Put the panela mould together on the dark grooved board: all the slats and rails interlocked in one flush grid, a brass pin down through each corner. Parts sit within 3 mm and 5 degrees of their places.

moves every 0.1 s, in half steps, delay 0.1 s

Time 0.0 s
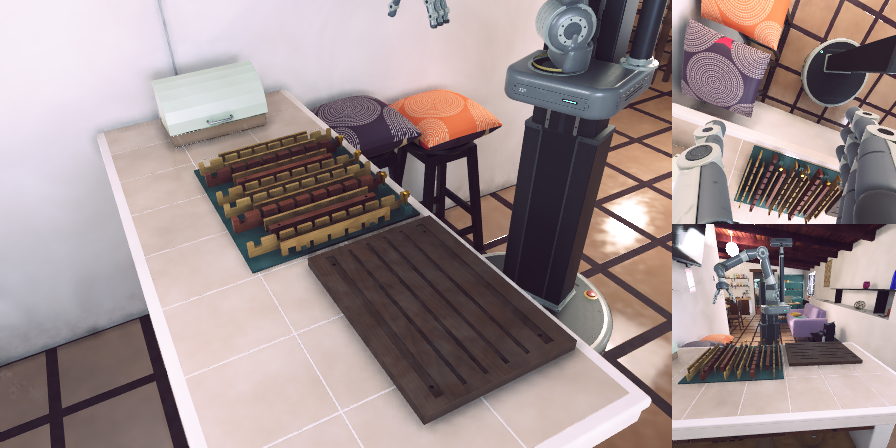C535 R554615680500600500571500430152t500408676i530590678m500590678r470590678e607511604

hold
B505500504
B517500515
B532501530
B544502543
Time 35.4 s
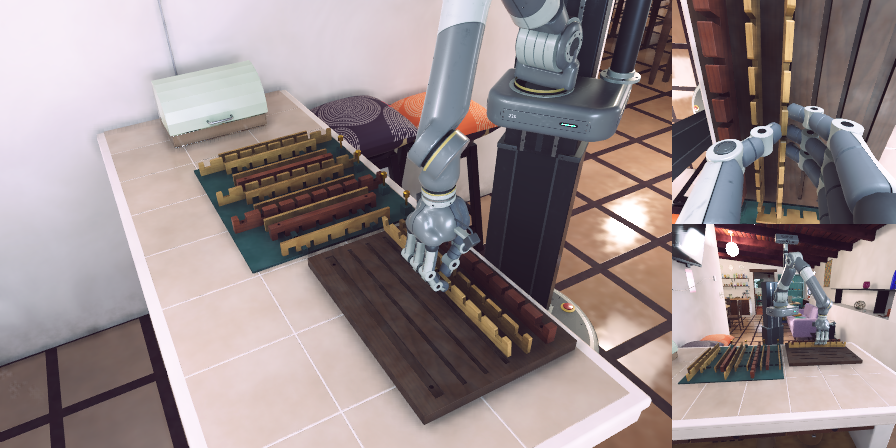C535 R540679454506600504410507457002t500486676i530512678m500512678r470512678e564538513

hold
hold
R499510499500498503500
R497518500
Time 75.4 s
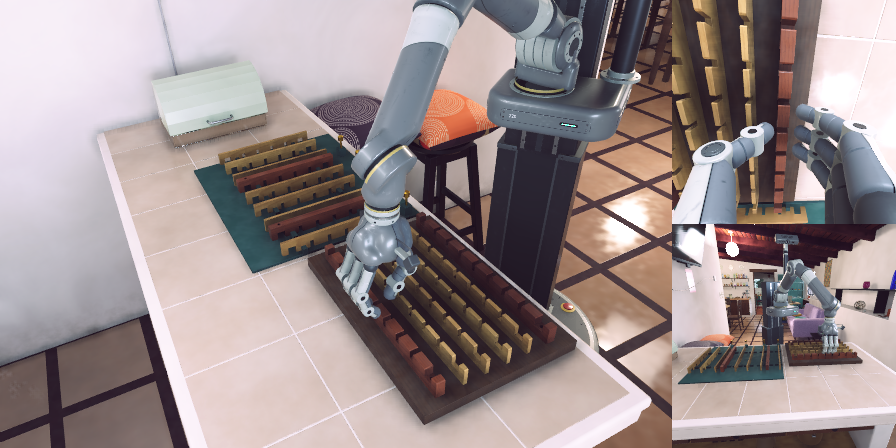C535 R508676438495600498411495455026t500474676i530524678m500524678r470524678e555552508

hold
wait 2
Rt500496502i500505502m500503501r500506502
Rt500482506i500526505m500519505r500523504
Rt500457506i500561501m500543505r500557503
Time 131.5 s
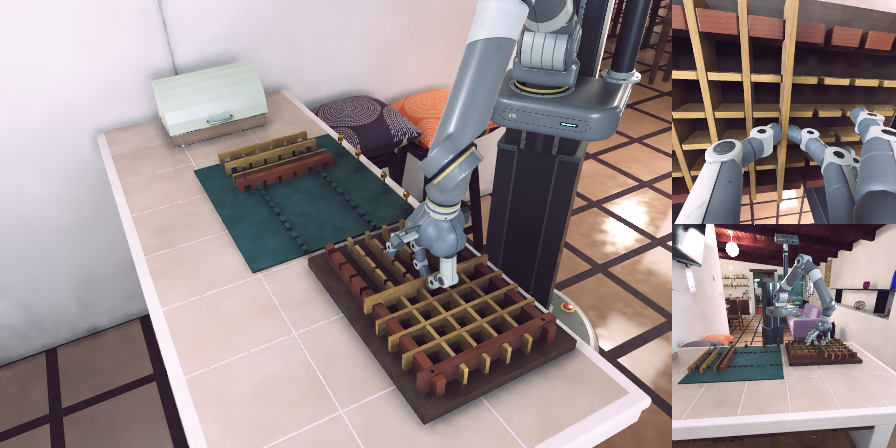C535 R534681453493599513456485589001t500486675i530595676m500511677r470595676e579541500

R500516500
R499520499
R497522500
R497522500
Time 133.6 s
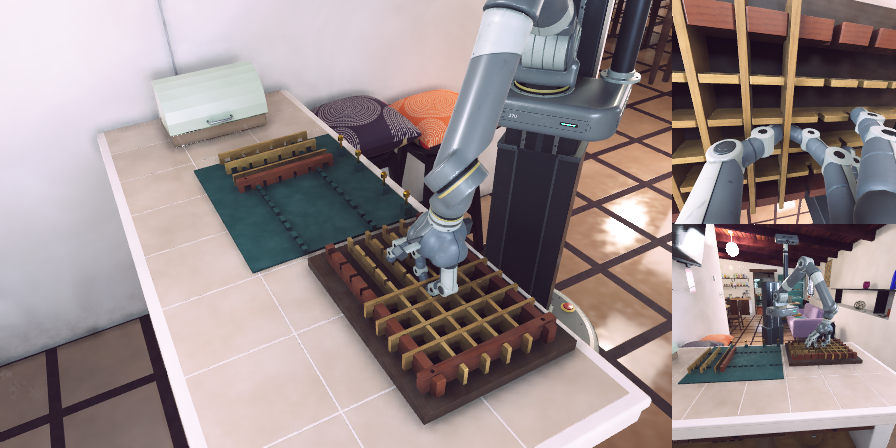C535 R534685453491598517457480588001t500488675i530595676m500512678r470595676e579545496

Rt500499500m500501500
Rt500498500m500502500
R500508500t500497500m500503500
Rt500495500m500504500
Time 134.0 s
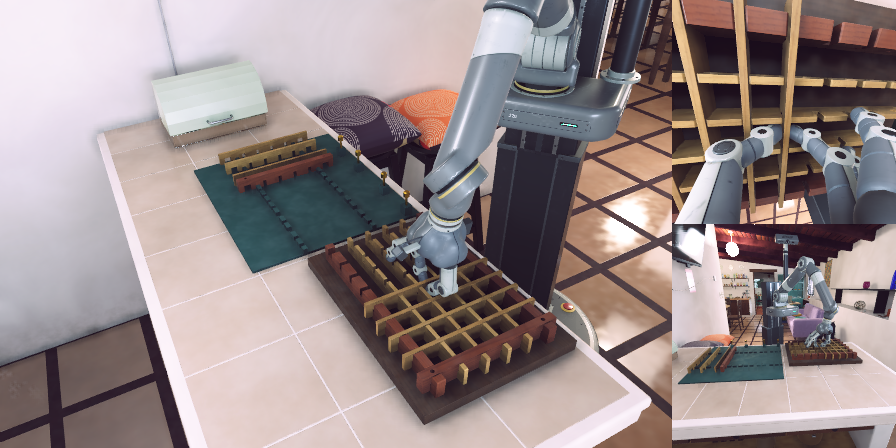C535 R534685453491598518457480588004t500487675i530595676m500514678r470595676e579545495

Rt500492501i500514493m500505500r500514493
Rt500490501i500520489m500503500r500520489
Rt500490502i500522486r500522486
Rt500489502i500515489r500516489
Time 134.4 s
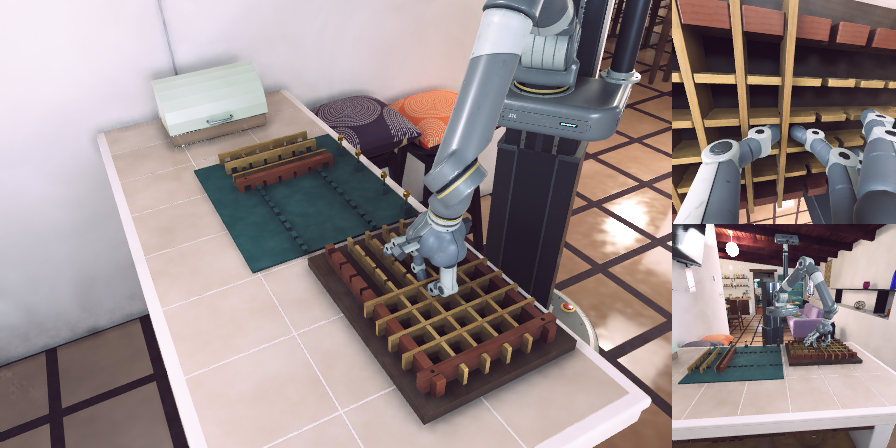C535 R534685453491598518457479588011t500484674i530610669m500519678r470609669e579545495

R503506494t500489503i500511491r500512491
R503498494t500488503
R503486494t500488503i500504496r500503497
R501468493i500502498
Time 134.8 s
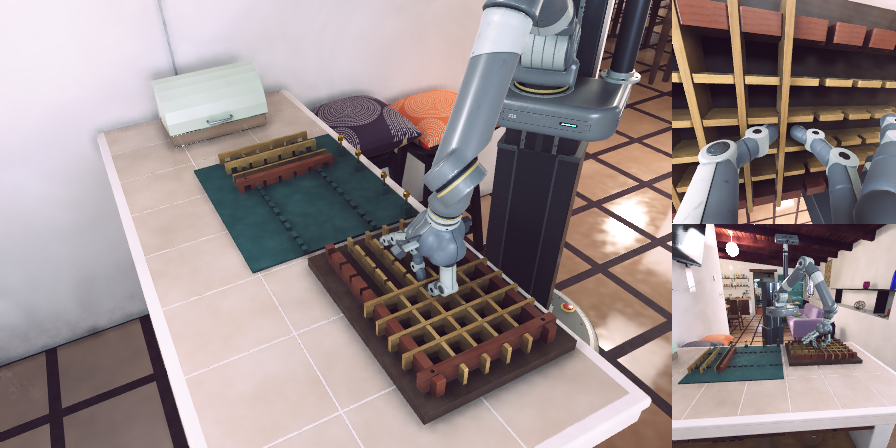C535 R534684454490598519457479588016t500479675i530623658m500519678r470624658e580544496

R493456493t500492502r500501499
R467460493t500502500i500501499r500504496
R442472488499500499500t500506499
R425488483t500507499
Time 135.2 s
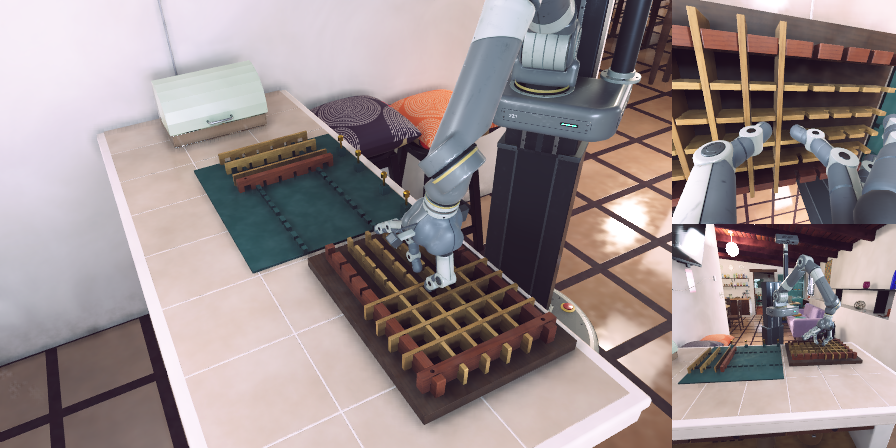C535 R530675452490598519457478587023t500472677i530624657m500519678r470622660e581542497

R421498481e452536495
R433502485t500503499
R452500489
R476498493
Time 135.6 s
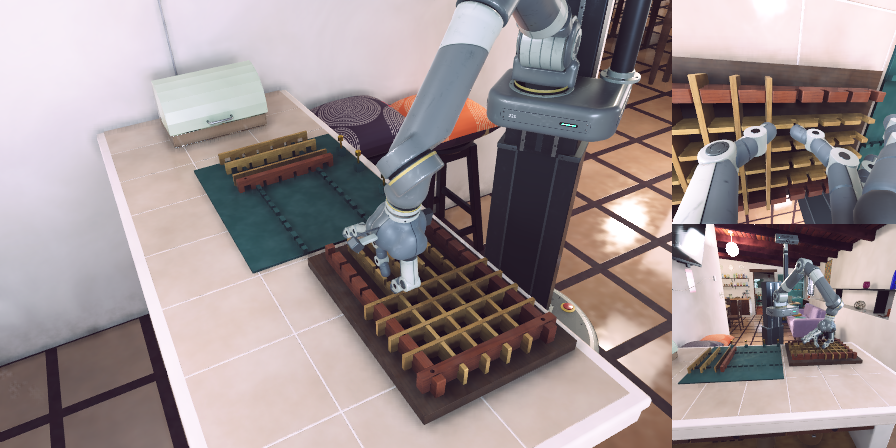C535 R514675448491598519457479587017t500478676i530624657m500519678r470622660e572548497

R491500497
R497500500
hold
hold
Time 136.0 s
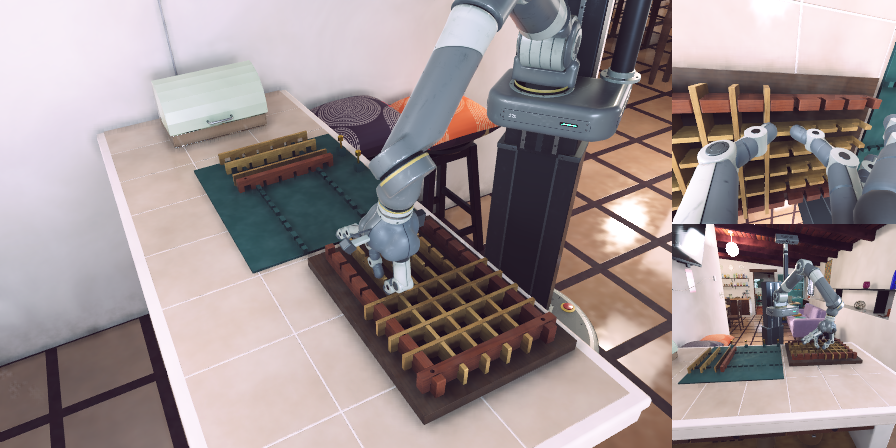C535 R512675447491598519456479587016t500478676i530624657m500519678r470622660e570550496

hold
R499506499499502499500
R497514500
R497516500
R500514500
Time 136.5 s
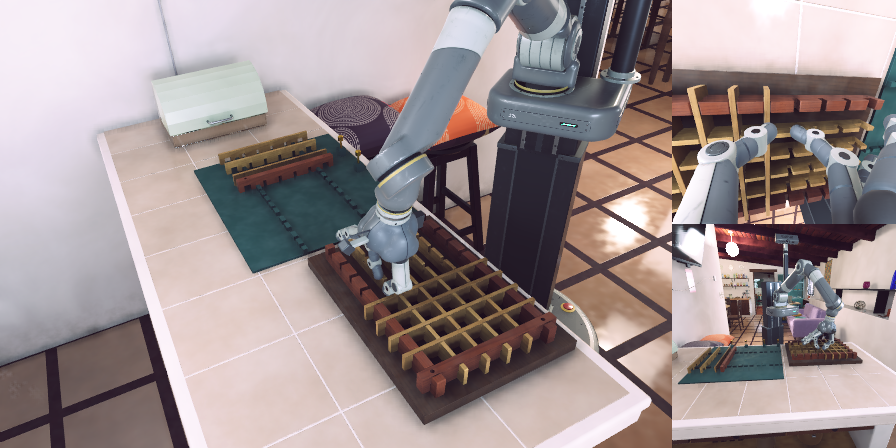C535 R511676447491598519457479588016t500478676i530624657m500519678r470622660e569551496

R500514500
R500514500
R500514503t500499501
hold
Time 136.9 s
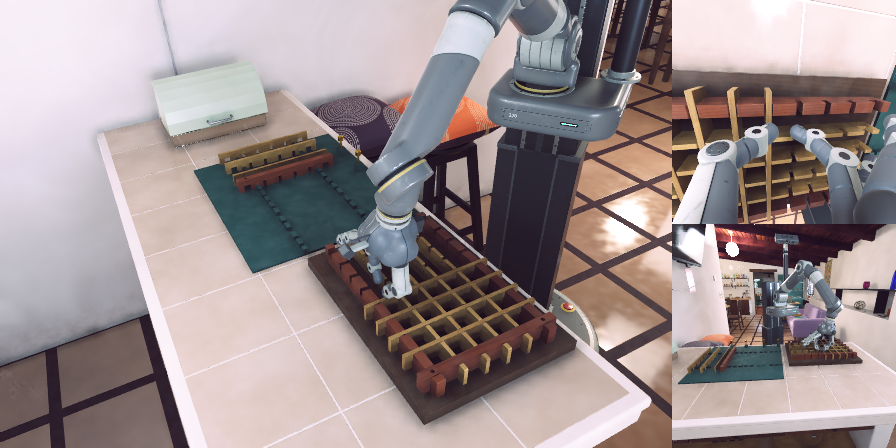C535 R512678447491598518457480588014t500481674i530624657m500519678r470622660e569552496

Rt500496503
hold
Rt500495503
hold
R499510504t500491503m500503500
R499500504t500490503
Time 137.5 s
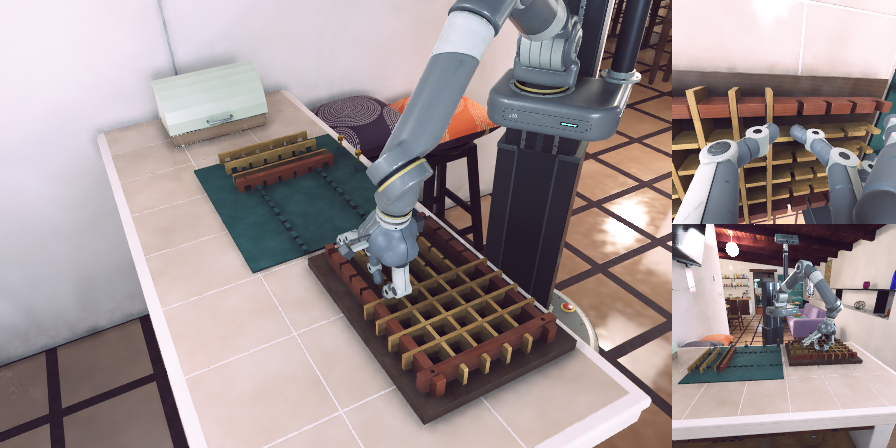C535 R512678447491598517457481588014t500481675i530624657m500519678r470622660e569552496

R499490507t500489503
R493486518t500490502
R485486536t500497500
R472492563t500502499
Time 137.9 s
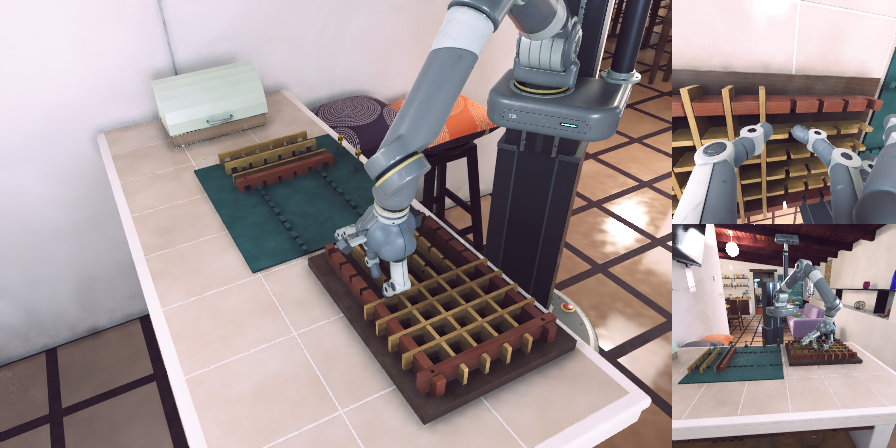C535 R510676450491598518457480588026t500471678i530624657m500521678r470622660e569550497

R464496585t500505498
R460500598
R459500599
R457500601500500500500
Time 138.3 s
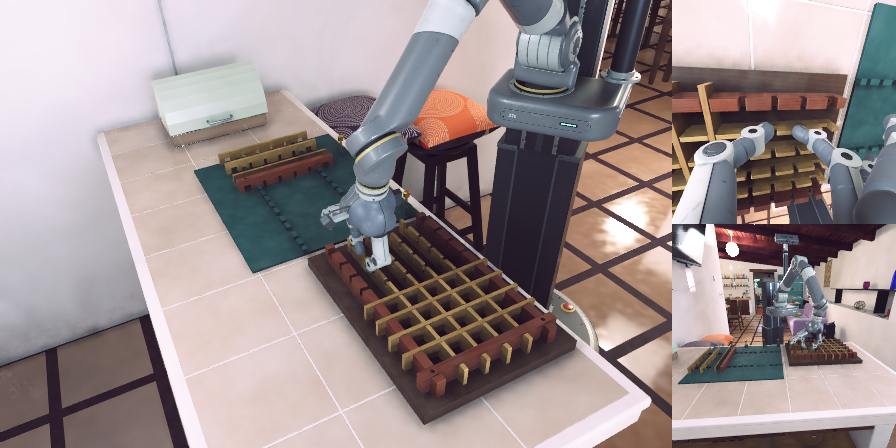C535 R502675469491598518457480588023t500475676i530624657m500521678r470622660e566544505

R456500602e474478553
R457498604
R459500602500500500500
R457500601
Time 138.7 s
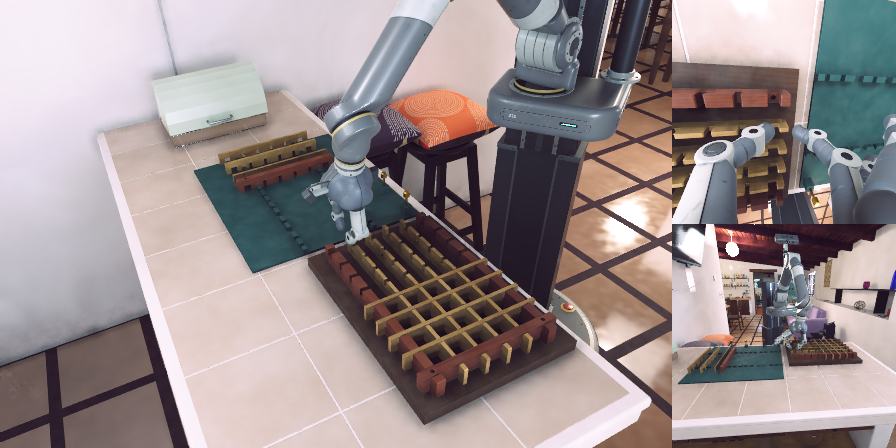C535 R492675494491598518457480588023t500475676i530624657m500521678r470622660e559539518

R457500601
R457500601
R457500601500500500500
R459498602
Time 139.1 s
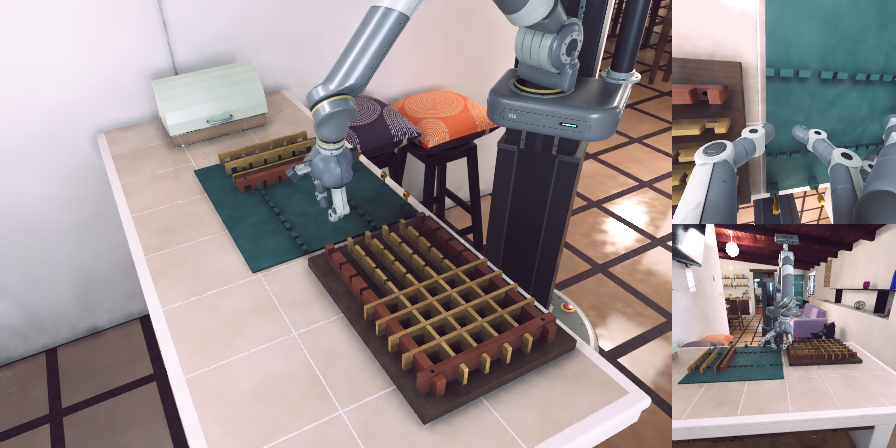C535 R483675513491598518457480588023t500475676i530624657m500521678r470622660e555538525

R457498601
R457500601e471502556
R457500601
R456500602
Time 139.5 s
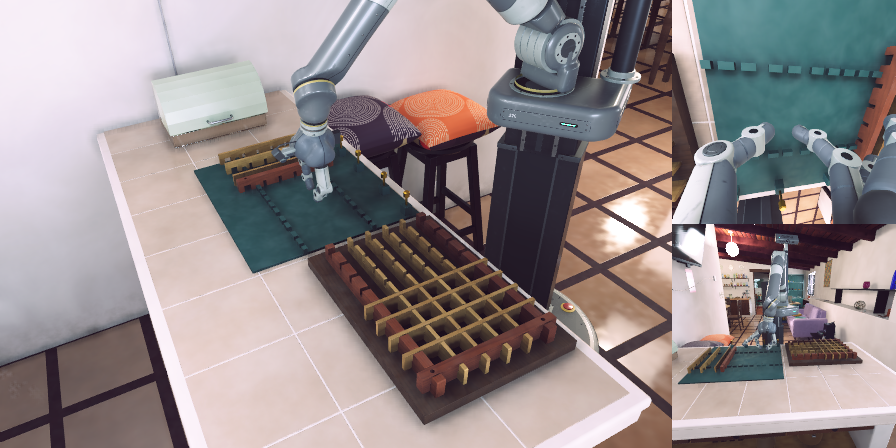C535 R474675536491598518457480588023t500475676i530624657m500521678r470622660e550538537

R457500601500500500500
R457500601
R459500602
R459500602
